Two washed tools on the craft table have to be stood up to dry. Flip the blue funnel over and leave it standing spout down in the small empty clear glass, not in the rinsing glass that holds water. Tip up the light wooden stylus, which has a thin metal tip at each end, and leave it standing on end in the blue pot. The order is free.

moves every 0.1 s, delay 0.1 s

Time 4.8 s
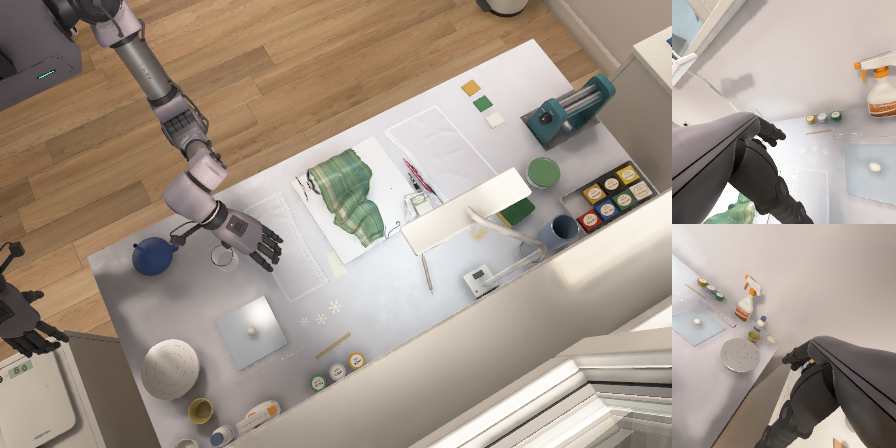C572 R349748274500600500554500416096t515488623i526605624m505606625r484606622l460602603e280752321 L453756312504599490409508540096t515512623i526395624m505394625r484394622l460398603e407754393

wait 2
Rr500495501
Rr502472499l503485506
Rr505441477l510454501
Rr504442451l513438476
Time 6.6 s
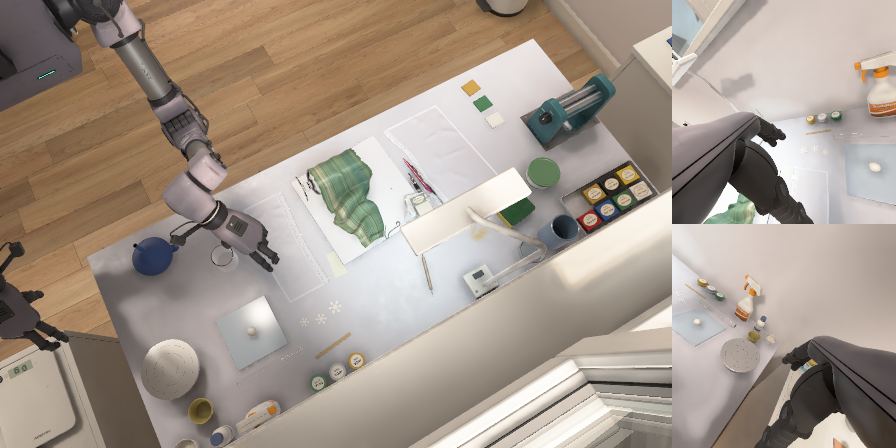C572 R349748274500600500554500416096t515488623i526605624m505606625r489540566l473538560e280752321 L453756312504599490409508540096t515512623i526395624m505394625r489460569l473463567e407754393

Lr500500497l500500495
R500501500501501500500t500503501i500498501m500497500 L501502500500499499500t500497501i500502501m500503500l500499496
R499503501502502499500t500505501i500495501m500495500 L504506500499497497500t500495501i500505501m500505500
R498507502504504498500m500495500 L506513500498494494500m500505500
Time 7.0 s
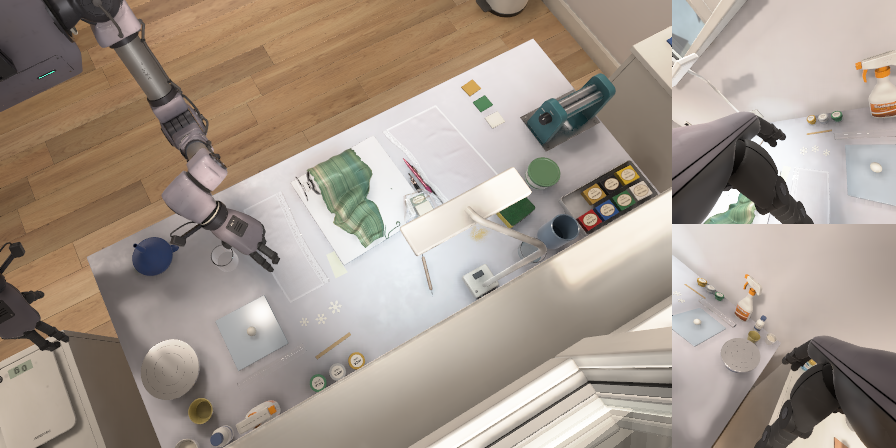C572 R349749274501600502552501415095t515492624i526601625m505603625r489540566l473538559e280752321 L454757312508599490408511537095t515508624i526399625m505398625r489460566l473462560e406754393

R497512503508507497500t500504501i500495500m500495500 L509521502497491491500t500496501i500505500m500505500
R496515503510510496500t500506500i500495500m500495500 L512526506497489487500t500494500i500505500m500505500
R496516504511511496500i500495500m500495500 L514527510498488485500i500505500m500505500
R496516505511511496500t500504500i500495500m500495500 L514526514499489484500t500494501i500502500m500503500
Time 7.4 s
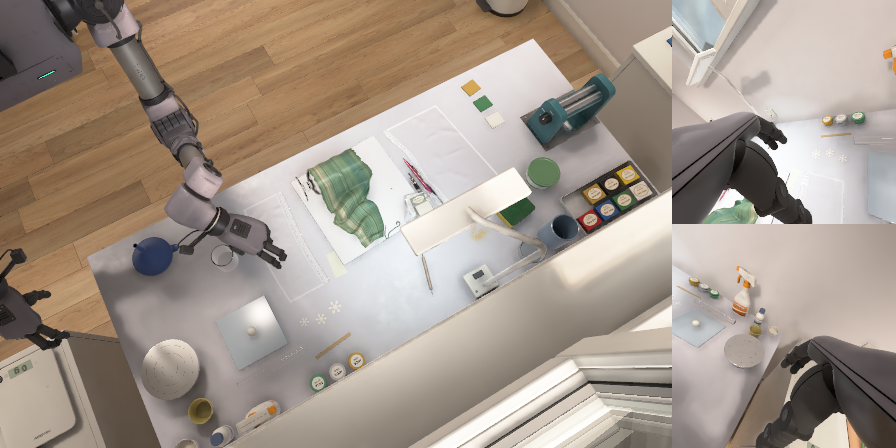C572 R348755276508598516540512409083t515498624i525595626m505597625r489540566l473538559e277752322 L460768315527596489407529522083t515502624i525405626m505403625r489460566l473462559e396758397

R496516506511511496500t500502500i500499500m500499500 L514525518500490482500t499500500m500501500
R496516506511512497500t500508501i500497500m500496500r500500499 L513524522501492481500t500498500i500503500m500503500
R496515506512512497500t500501500i500499500m500499500r500499500 L511522524502494481500t500498499i500505500m500505500
R497514506512511497500t500502500i500496500m500496500r500499500 L510520526503495481500t500497500m500505500
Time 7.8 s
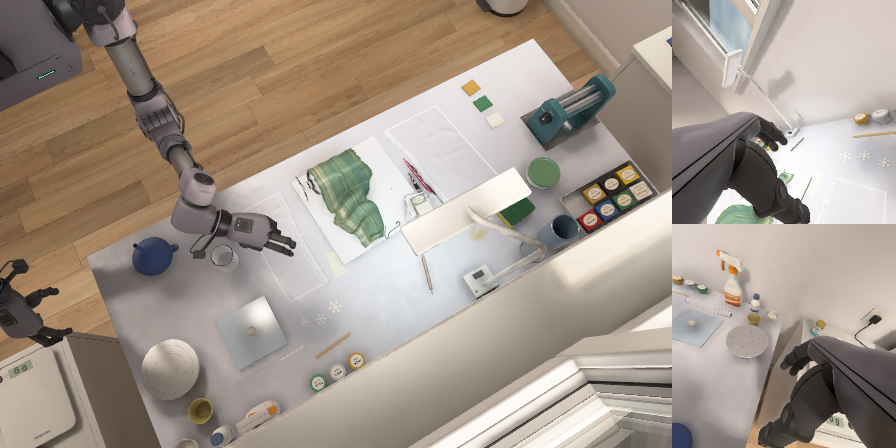C572 R346761279515595529527524407075t515503625i525592625m505593625r489540566l473538559e273752324 L466776323549587495414549514077t515500625i525408625m505407625r489460566l473462559e385761404

R496514507511511497500t500502499i500495500m500495500r500500501 L508518527503497481500t500496500i500505500m500505500
R496514507511512497500r500501500 L506516527504499481500t500495500i500505500m500505500
R497513507511512498500t500504500i500495500m500495500 L505514527506501481500i500505500m500505500
R497513507511512498500t500505500i500495500m500495500 L503512525506503481500t500496500i500505500m500505500
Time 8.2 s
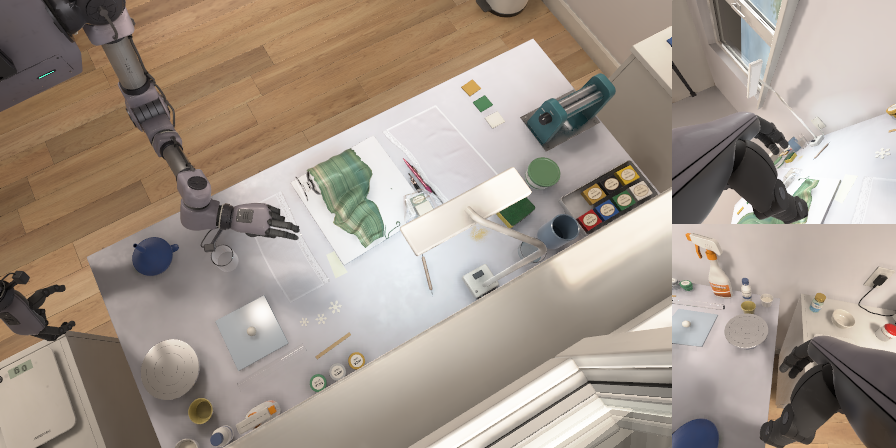C572 R345766283525588541512539409068t515505624i524587625m505588625r489540566l473538559e270752326 L469782334571571501430570516066t515495624i524414625m505413625r489460566l473462559e377763412

R497513508512512498500t500505500i500495500m500495500 L501510524507505482500t500496500i500505500m500505500
R497512508512512498500t500505500i500495500m500495500 L499509523507507483500t500496500i500505500m500505500
R497511508511512498500t500505500i500495500m500495500 L499508521508508484500t500496500i500505500m500505500
R498511508511512499500t500505500i500495500m500495500 L498506519508509485500t500494500i500505500m500505500
